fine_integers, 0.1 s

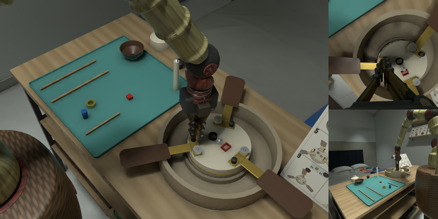R 563 -119 102, 0 0 -100, 93 -37 0, 0. Base. Camera 135 -542 868, 40 54 -74, 79 -61 -1
56302,-11862,10222,25974,17665,38,0,0,0,0

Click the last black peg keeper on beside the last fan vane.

56227,-11816,9418,25962,17654,56,0,2,-19,-1
